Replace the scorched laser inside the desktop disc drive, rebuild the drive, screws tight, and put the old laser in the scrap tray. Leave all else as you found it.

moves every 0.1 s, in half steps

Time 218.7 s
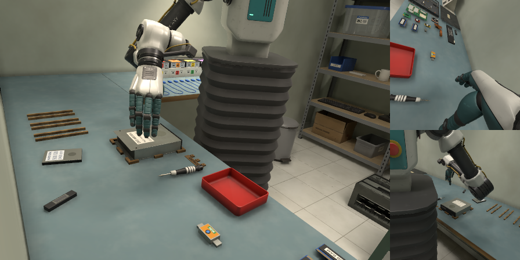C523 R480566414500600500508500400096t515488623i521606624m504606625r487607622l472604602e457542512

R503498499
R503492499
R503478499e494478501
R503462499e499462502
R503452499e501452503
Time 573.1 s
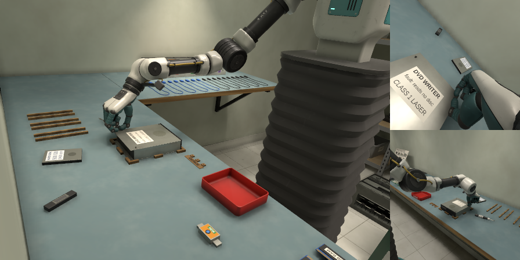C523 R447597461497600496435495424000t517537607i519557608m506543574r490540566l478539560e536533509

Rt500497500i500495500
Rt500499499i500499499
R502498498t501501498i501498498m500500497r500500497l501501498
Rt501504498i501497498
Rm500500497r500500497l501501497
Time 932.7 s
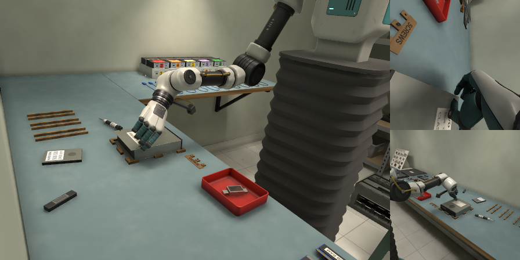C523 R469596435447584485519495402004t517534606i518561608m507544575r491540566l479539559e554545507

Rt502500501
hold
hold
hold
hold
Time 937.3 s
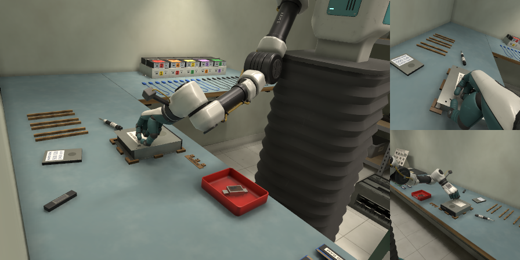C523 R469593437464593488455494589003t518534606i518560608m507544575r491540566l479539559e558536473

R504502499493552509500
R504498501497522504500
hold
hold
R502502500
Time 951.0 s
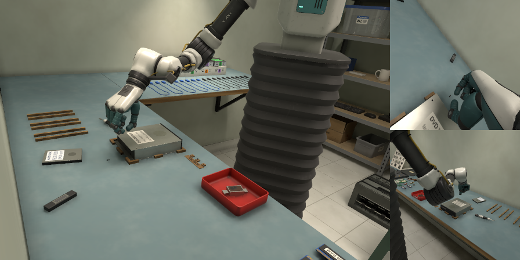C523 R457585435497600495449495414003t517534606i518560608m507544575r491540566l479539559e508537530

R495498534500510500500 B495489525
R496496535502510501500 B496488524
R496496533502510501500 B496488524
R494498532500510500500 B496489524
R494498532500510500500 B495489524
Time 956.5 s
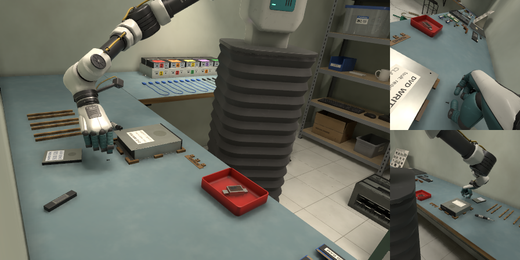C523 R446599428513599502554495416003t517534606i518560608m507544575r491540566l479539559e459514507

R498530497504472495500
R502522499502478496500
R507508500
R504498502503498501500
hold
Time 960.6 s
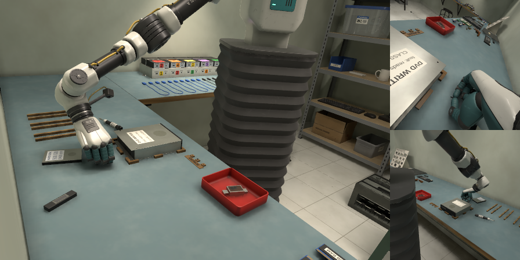C523 R446606428515599507566495425000t517537606i519552607m507544574r491540566l479539559e468520489

Rt501502499i501497499r500500497
Rm500500497l500500497
Rm500500497r500500497
Rt500502499m500500497l500501498
Rm500500497r499501498l500501498
Rl501499500
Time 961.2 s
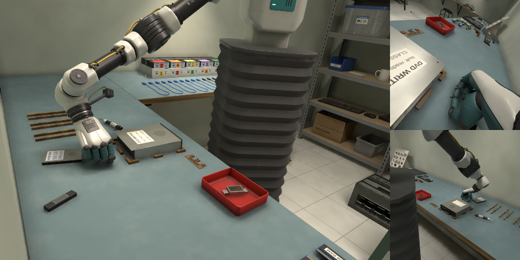C523 R446606428515599507566495425000t518537606i520552608m507544568r490540561l478540555e468520489

Rl501499500
hold
Rl501499500
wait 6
R504492502
R504490502
R504488502
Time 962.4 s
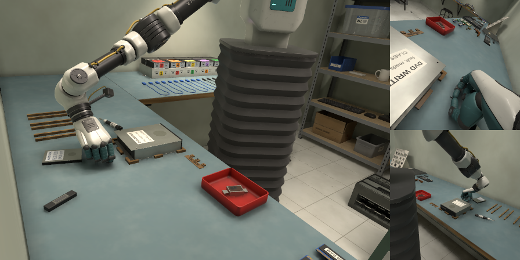C523 R446606428515599507566495425000t518537606i520552608m507544567r490541561l479538555e468520490

R506486503
R505482501
R504480502
hold
hold
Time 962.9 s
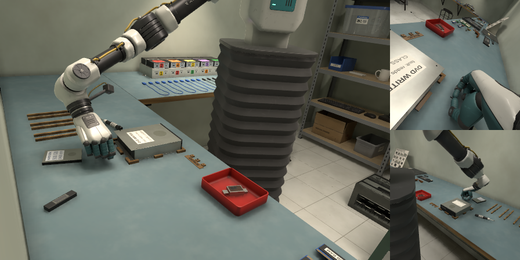C523 R446603428515599507566495425000t518537606i520552608m507544567r490541561l479538555e466519494

hold
hold
hold
R504466502499506503500
R505440501498512504500
R510442506496526505500
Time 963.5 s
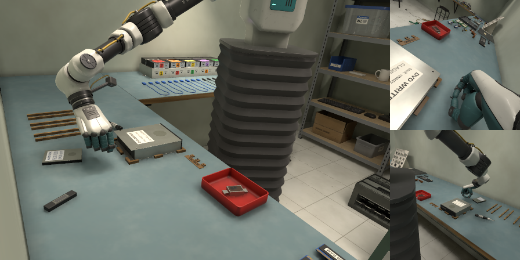C523 R446596427514599505561495421000t518537606i520552608m507544567r490541561l479538555e461515502

R515464505496540505500
R519476505497542506500
R518484503497536506500
R515488503498532508500
R511492503500528507500
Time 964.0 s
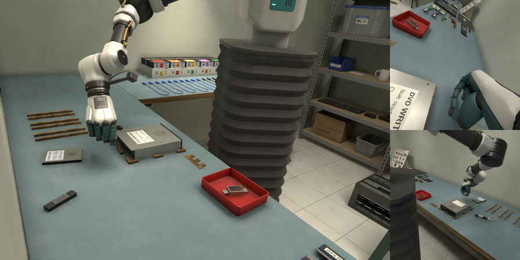C523 R450592429508600499532496405000t518537606i520552608m507544567r490541561l479538555e451500516

R511490503499528505500
R511492503499526505500
R514494504500524507500
R514494504500524507500
R512494505500524507500
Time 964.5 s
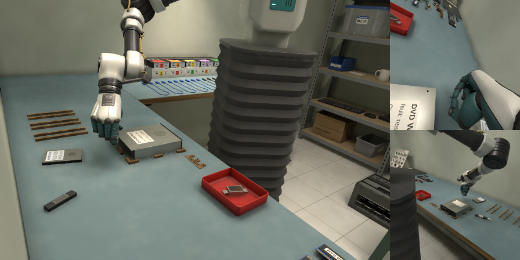C523 R452591430502600497511497401000t518537606i520552608m507544567r490541561l479538555e451500523

R512494505500522507500
R513496506501526509500
R516496507501536513500
R518494508500546516500
R520492507499552519500
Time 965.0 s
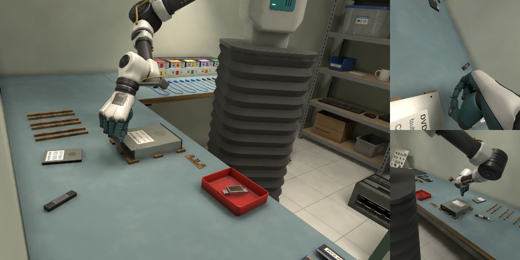C523 R455590432491600499479497402000t518537606i520552608m507544567r490541561l479538555e457510530

R523492508500558521500
R523496508507558524500
R524498505517554529500
R524500502525550532500
R526502501531548533500
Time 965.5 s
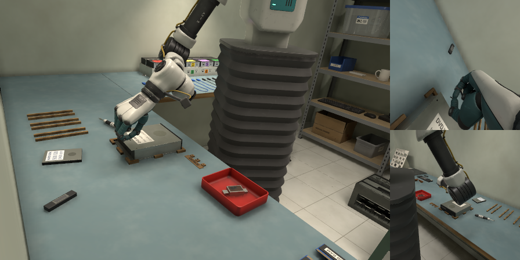C523 R460589434471594520436496423000t518537606i520552608m507544567r490541561l479538555e485539526

R525502504531548533500
R523504503533548534500
R519506501538538534500
R517508497547528533500
R513508495550520531500
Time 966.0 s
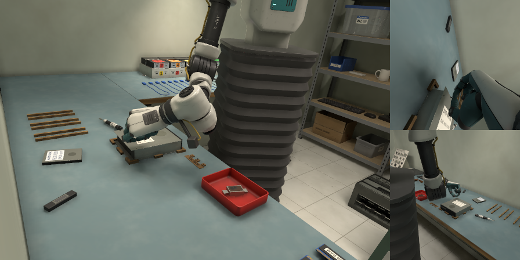C523 R464591436460568561414495449000t518537606i520552608m507544567r490541561l479538555e511548501

R510508494547516529500
R510506497539514524500
R507504500521508513500
hold
R500498504
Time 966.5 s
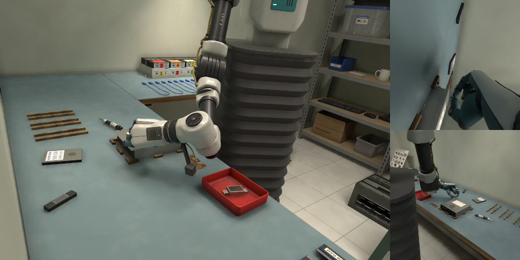C523 R466591436457547577411494455000t518537606i520552608m507544567r490541561l479538555e518544485

hold
hold
hold
R500500500
hold
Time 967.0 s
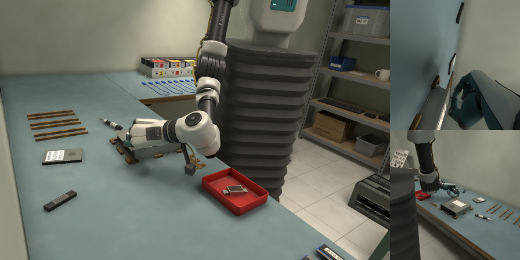C523 R466592436457547577411494455000t518537606i520552608m507544567r490541561l479538555e518544485

hold
hold
R498500501
R497502499
R497502499
R500502500
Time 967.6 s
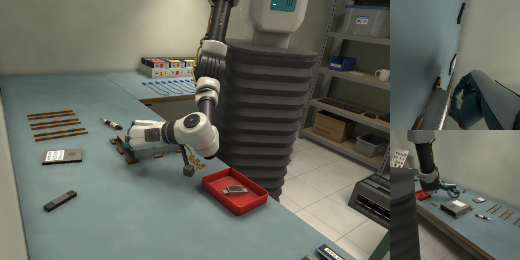C523 R465593436457547577411494455000t518537606i520552608m507544567r490541561l479538555e518544484

hold
hold
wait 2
R501498502
R501500502
hold
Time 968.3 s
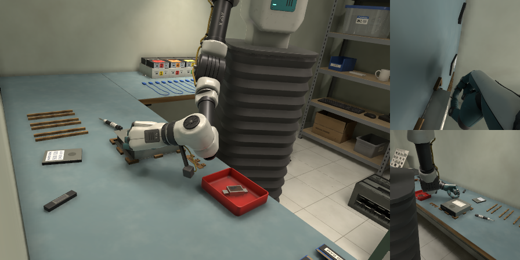C523 R465593436457547577411494455000t517537606i520552608m507544567r490541561l479538555e518544484

R502498499
hold
hold
hold
hold
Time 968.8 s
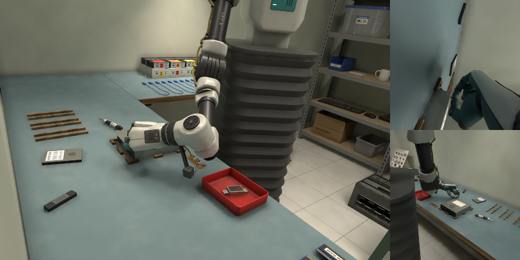C523 R465593435457547577411494455000t517537606i520552608m507544567r490541561l479538555e518544483

hold
R503498501
hold
R502496499
hold
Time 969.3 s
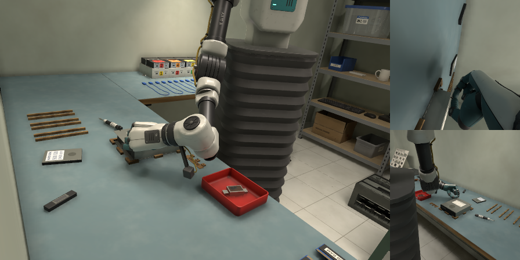C523 R465593435457547577411494455000t517537606i520552608m507544567r490541561l479538555e518543483

hold
hold
Rl500499499
R503498501
hold
hold
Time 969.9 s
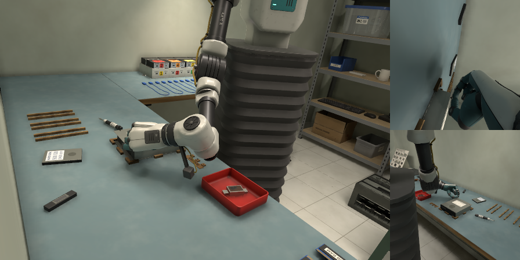C523 R465593435457547577411494455000t517538606i520551607m507544567r490541560l479537554e518543483

hold
R501488502t500500501i499504501m500500506r500499505l500501503
R501478502t500497501i498510501
R501464502i499508501m499500505
R504454502499498498500i499504500r500500502l501500502
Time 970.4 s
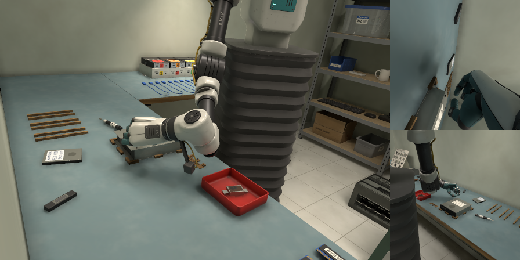C523 R465589435457547577411494454001t517536607i519559608m506544573r490540565l478538557e517544485

R513462502493490481500m500500501
R525476504490480462500
R533484502491470452500l500501501
R541488499496462449500
R549492493500456449500
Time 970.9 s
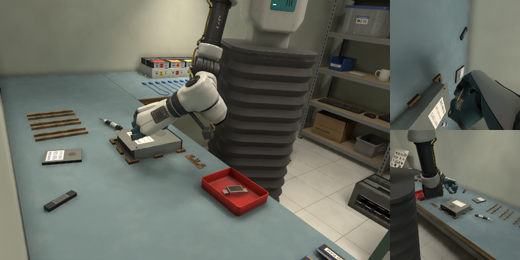C523 R473585434461567564428522434002t517535607i518559608m506544574r490540566l479539559e514548498

R553494488502450448500
R558494485504446451500
R562494483504444456500
R567496480504442459500
R569496476502440460500
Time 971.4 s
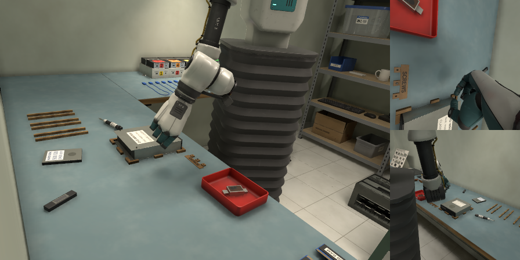C523 R489585429464580547483544412002t517535607i518559608m506544574r490540566l479539559e513549504

R573496474499438462500
R575494473497436463500
R579496473496436465500
R581496472494436466500
R585496471492438466500
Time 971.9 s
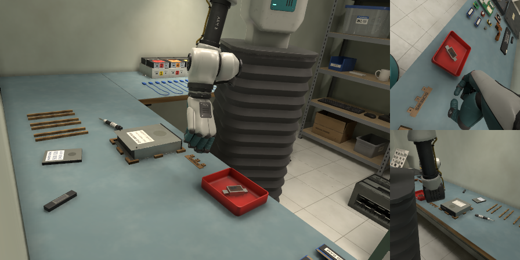C523 R509584421470592524548536420002t517535607i518559608m506544574r490540566l479539559e513549504

R585496471489440465500
R588496472487440466500
R590498476484442465500
R591502477486444464500
R590510480488448463500
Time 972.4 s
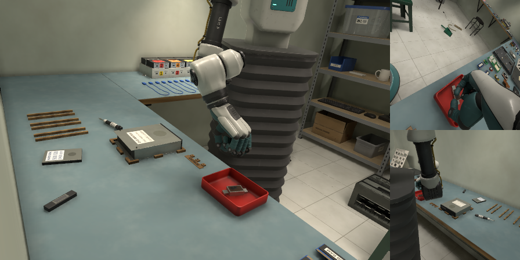C523 R533585414494600502590506456002t517535607i518559608m506544574r490540566l479539559e515548499

R572512484491462468500
R537508492
hold
hold
R501498502500500500500
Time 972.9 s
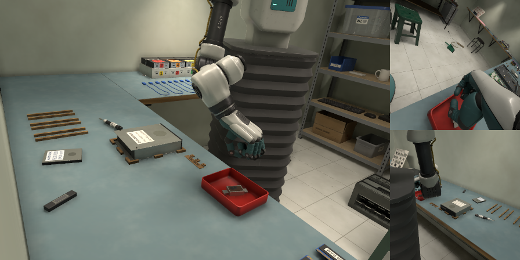C523 R541586412505600498594495467002t517535607i518559608m506544574r490540566l479539559e517548496

R501498502
hold
B500501498
B502504491
B504508481
B506513470
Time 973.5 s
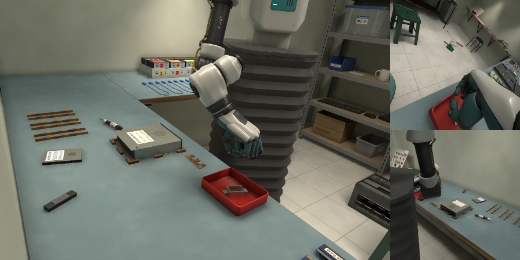C523 R539586412505600498593495465002t517535607i518559608m506544574r490540566l479539559e518548497

B507517461
B509521452
B511524444
B513527436
B515529431
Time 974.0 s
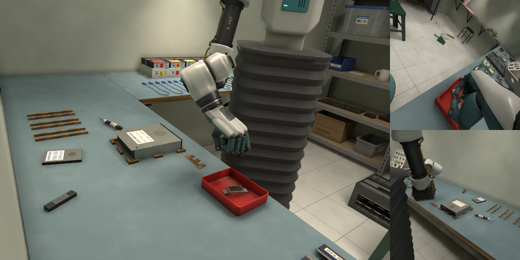C523 R531586416504600497585495448002t517535607i518559608m506544574r490540566l479539559e526548503

B516531427
B516533422
B516533421
B517534421
B517533422
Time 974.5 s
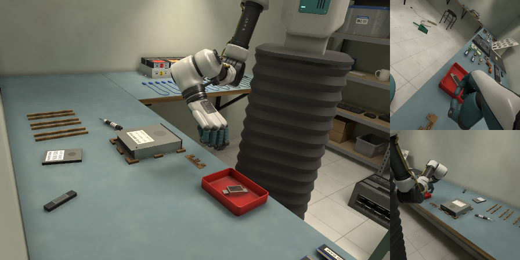C523 R519586424503600496566495425002t517535607i518559608m506544574r490540566l479539559e539548509

B516532423
B516531425
B514530431
B513527436
B511524444
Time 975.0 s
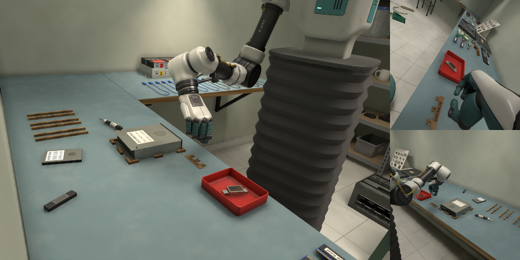C523 R511586435502600496544495410002t517535607i518559608m506544574r490540566l479539559e553548511

B510521451
B508517460
B506513469
B504509480
B502504490
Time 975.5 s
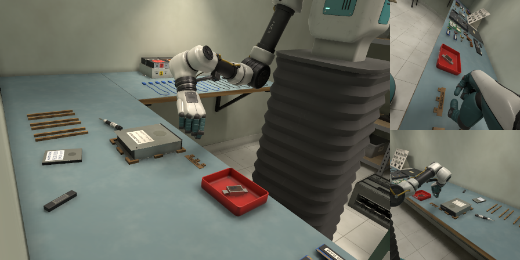C523 R508587441502600495531495405002t517535607i518559608m506544574r490540566l479539559e560548511

hold
hold
hold
hold
hold
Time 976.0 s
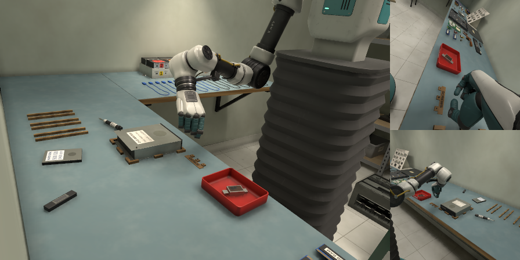C523 R508587441502600495530495405002t517535607i518559608m506544574r490540566l479539559e561548511

hold
hold
hold
R504502498
R514522487500496500500
